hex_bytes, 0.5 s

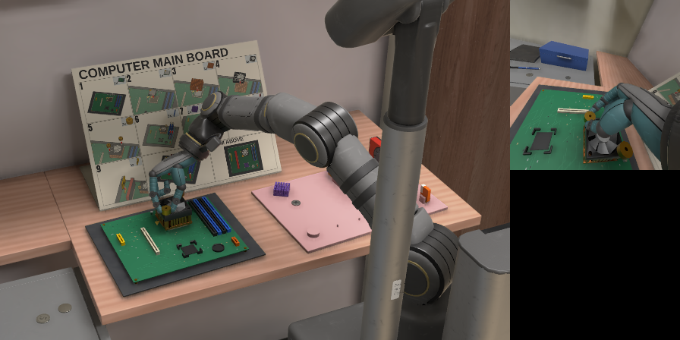R -162 889 1305, 0 86 -50, -100 1 0, 5, tips 8 27 103, 14 50 105, 6 38 53. Base. Camera 1831, 1 52 85, 100 -1 0

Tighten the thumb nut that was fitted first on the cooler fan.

8017FA8027057FE9C0FFF826802800800800800800800800800800800
